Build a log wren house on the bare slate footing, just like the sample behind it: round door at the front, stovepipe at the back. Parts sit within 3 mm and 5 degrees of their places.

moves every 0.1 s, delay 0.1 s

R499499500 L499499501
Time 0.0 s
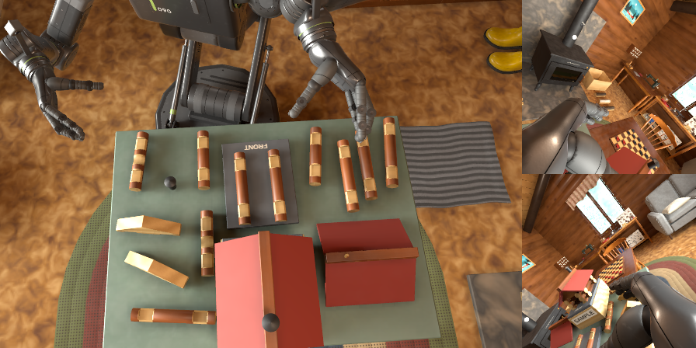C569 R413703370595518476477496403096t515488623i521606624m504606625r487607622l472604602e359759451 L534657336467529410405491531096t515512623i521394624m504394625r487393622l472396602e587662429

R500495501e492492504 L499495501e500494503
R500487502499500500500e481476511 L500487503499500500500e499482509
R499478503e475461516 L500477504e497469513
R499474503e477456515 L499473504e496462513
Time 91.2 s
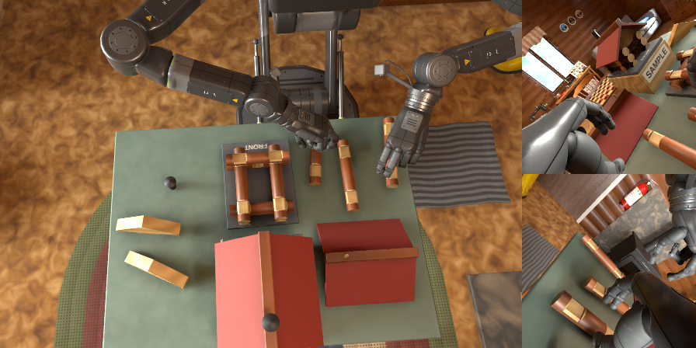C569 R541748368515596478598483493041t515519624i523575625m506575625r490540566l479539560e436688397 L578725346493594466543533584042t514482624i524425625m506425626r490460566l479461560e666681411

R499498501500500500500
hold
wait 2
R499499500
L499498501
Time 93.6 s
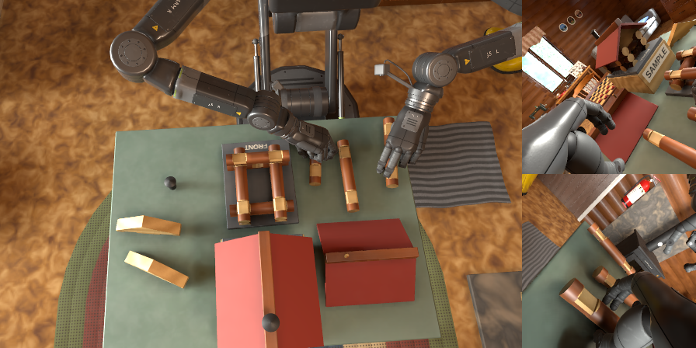C569 R542758366516596478598483493035t515522624i523572625m506572625r490540566l479539560e438694396 L578725346493594467543533584042t514482624i524425625m506425626r490460566l479461560e666681411

Ri500496500m500495500
Rt500504500i500496500
Rt500501500i500496500m501500500
Rt500499500i500495500
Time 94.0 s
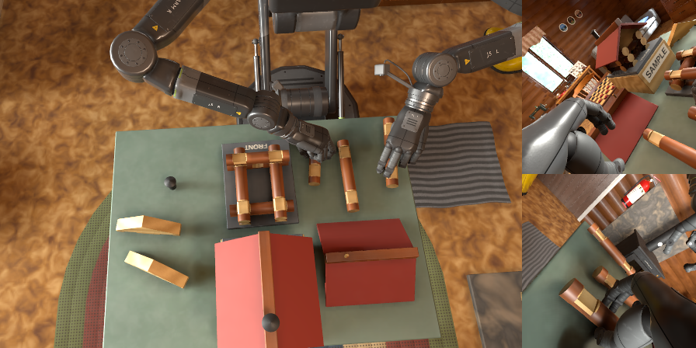C569 R542758366516596478598483493028t515525624i523568625m506567625r490540566l479539560e438694396 L578725346493594467543533584042t514482624i524425625m506425626r490460566l479461560e666681411

Rt500506499i500498500m500496499r500500499l500500499
Rt501514497i499496499m499493498r500500497l500500497
Rt502521494i499493497m499491496l501500497
Rt502519495m500492497r500500497
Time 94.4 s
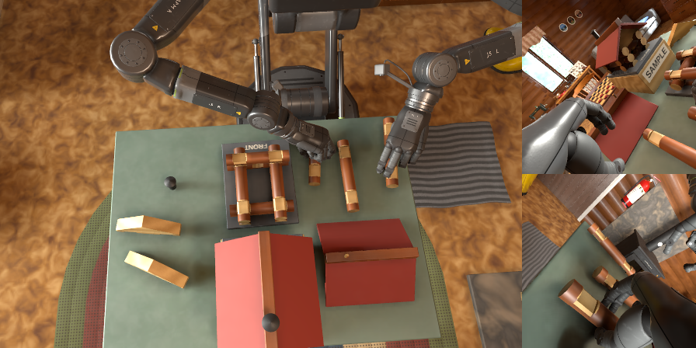C569 R542758366516596478598483493026t515525624i524566626m506566625r490540565l479539559e438694396 L578725346493594467543533584042t514482624i524425625m506425626r490460566l479461560e666681411

R500493501t501519495i499490497m500490497r500500497l501501497
R499482502t501518495
R497474498500504500500r500500497e495486501
R493473491500511500500i499491498r500500497l500500498
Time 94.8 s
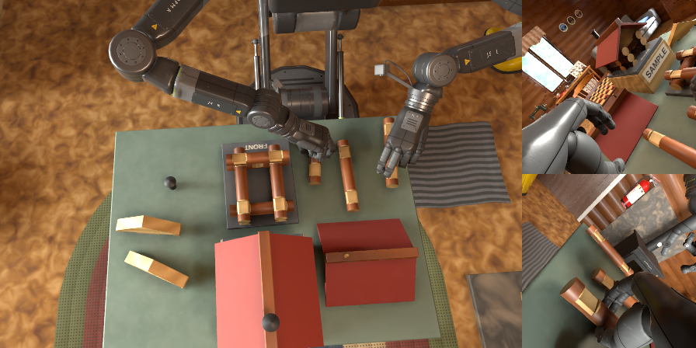C569 R542755366516596478598483493024t515527624i524566625m506566625r491540561l479540555e438692396 L578725346493594467543533584042t514482624i524425625m506425626r490460566l479461560e666681411

R490474485500516500500
R488476481500518500500r499501497l500500498
R487478480500519500500
R487481481500519500500
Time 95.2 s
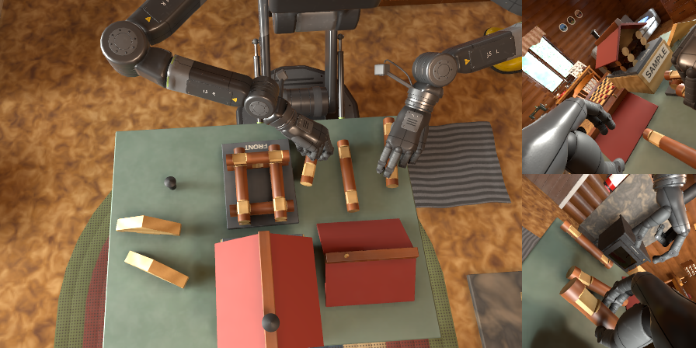C569 R538744360511596476595483474024t515527624i524566625m506566625r490540558l479540553e435689398 L578725346493594467543533584042t514482624i524425625m506425626r490460566l479461560e666681411

R487483482500519500500r500501499l500501499
R486486482500520500500
R485489483499519501500
R485492483499519501500r500501499l500501499
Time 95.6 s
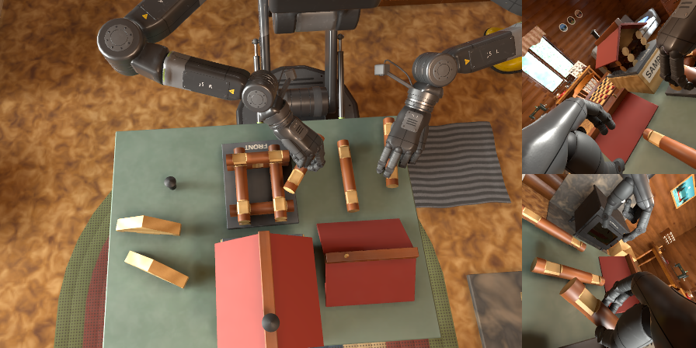C569 R532738352504596474584483448024t515527624i524566625m506566625r490542557l478541552e434689399 L578725346493594467543533584042t514482624i524425625m506425626r490460566l479461560e666681411

R484495484500519500500
R484498485500519500500e502500498
R483500485500519501500
R483501484499519501500
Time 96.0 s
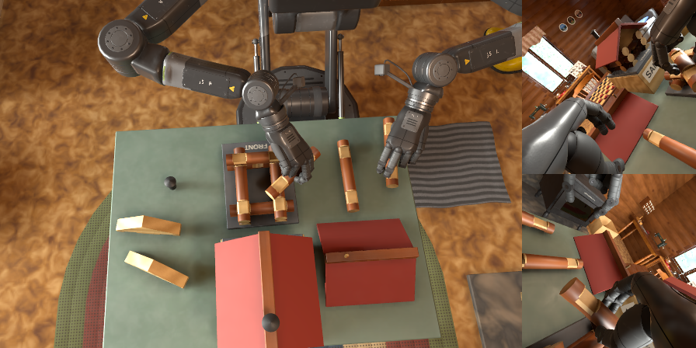C569 R524736344496597474566483427024t515527624i524566625m506566625r490542556l478542551e434690398 L578725346493594467543533584042t514482624i524425625m506425626r490460566l479461560e666681411

R483502485499519500500 L500499501
R482501485500520500500
R482501485500520500500
R482501484500519501500
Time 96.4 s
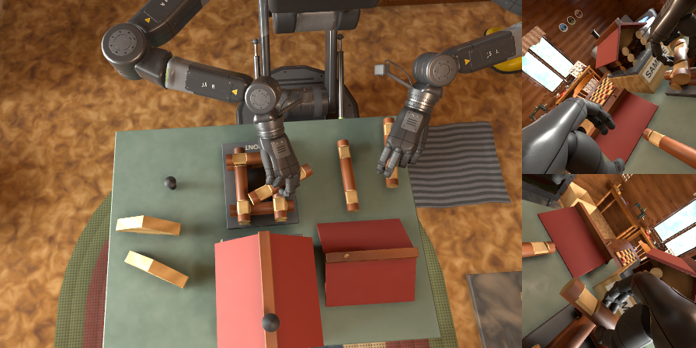C569 R517737338489596476543483411024t515527624i524566625m506566625r490542556l478542551e436691397 L578725346493594467543533584042t514482624i524425625m506425626r490460566l479461560e666681411

R484502485500518501500
R484503486499518501500e508500493
R487506489499514500500
R491509493500509500500
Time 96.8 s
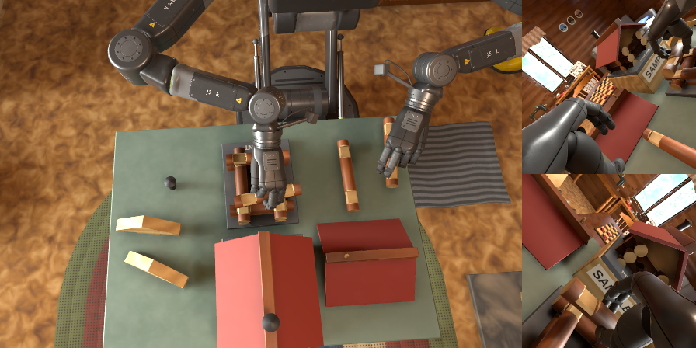C569 R509738331482596480517483403024t515527624i524566625m506566625r490542556l478542551e439693394 L578725346493594467543533584042t514482624i524425625m506425626r490460566l479461560e666681411

R495509497500505500500
hold
hold
hold
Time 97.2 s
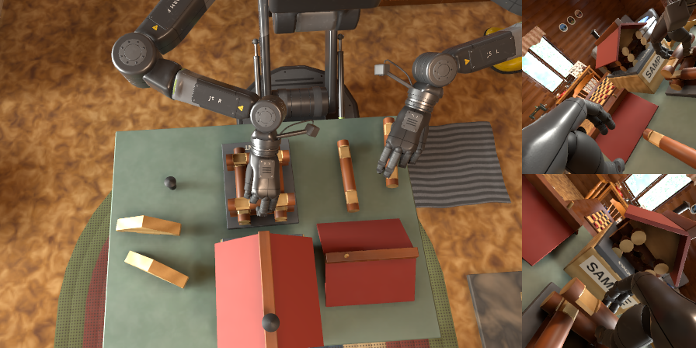C569 R506741329481596481508483402024t515527624i524566625m506566625r490542556l478542551e441694394 L578725346493594467543533584042t514482624i524425625m506425626r490460566l479461560e666681411

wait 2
R500499501500500502500
R501500501500500503500
R501502500500500503500
R501503500500500503500
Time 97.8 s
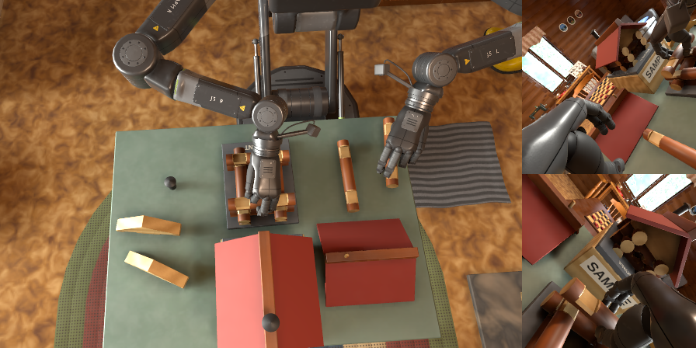C569 R507742329479596481509483402024t515527624i524566625m506566625r490542556l478542551e442694393 L578725346493594467543533584042t514482624i524425625m506425626r490460566l479461560e666681411

R501504501
R500505501
R500505501
R500505501
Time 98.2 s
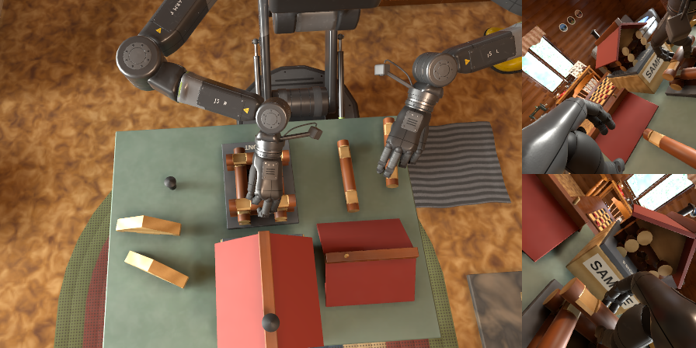C569 R507744329476595482509483402024t515527624i524566625m506566625r490542556l478542551e443695392 L578725346493594467543533584042t514482624i524425625m506425626r490460566l479461560e666681411

R500504501
R500504501
R500504501
hold
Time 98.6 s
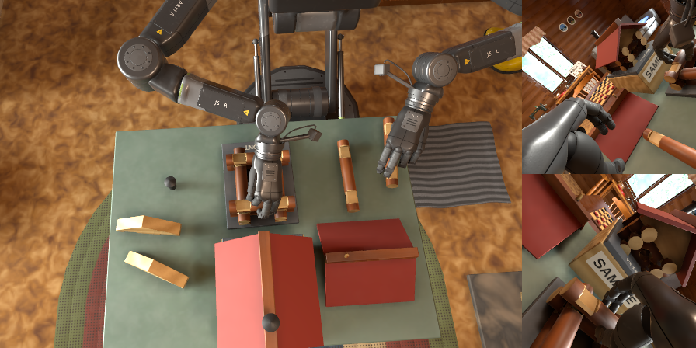C569 R507746329476595481509483402024t515527624i524566625m506566625r490542556l478542551e443696393 L578725346493594467543533584042t514482624i524425625m506425626r490460566l479461560e666681411

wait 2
Rt500509498i499495499m500495498
Rt500499500i500499500m500499500
Ri500501500m500501500
Rt500499500i500502500m500502500
Rt500499500i500503500m500503500
Rt500498500i500503500m500503500
